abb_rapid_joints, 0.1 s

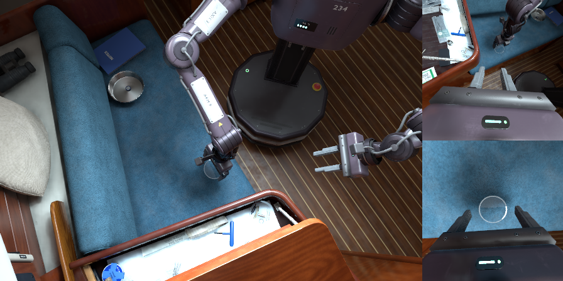R joints 81 30 -114 79 -62 -16 5, 540 -210 571, 17 -16 -97, -70 -71 0, 100. L joints 101 58 -91 108 -54 22 -104, 518 95 888, 17 -65 -74, -97 -26 0, 36. Torso joints 539. Camera 795 -142 1760, -28 -8 -96, -26 97 -1
T_ROB_R: MoveAbsJ [81.4,29.9,-114.3,79.1,-61.5,-15.8,5.0], vmax, fine, tool0;
T_ROB_R: g_MoveTo 100.4;
T_ROB_L: MoveAbsJ [100.5,57.9,-91.3,108.0,-54.4,22.3,-104.0], vmax, fine, tool0;
T_ROB_L: g_MoveTo 36.1;
Set_torso [539.0];

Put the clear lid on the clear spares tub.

T_ROB_R: MoveAbsJ [81.2,29.8,-114.3,78.9,-61.4,-15.8,4.9], vmax, fine, tool0;
T_ROB_R: g_MoveTo 93.4;
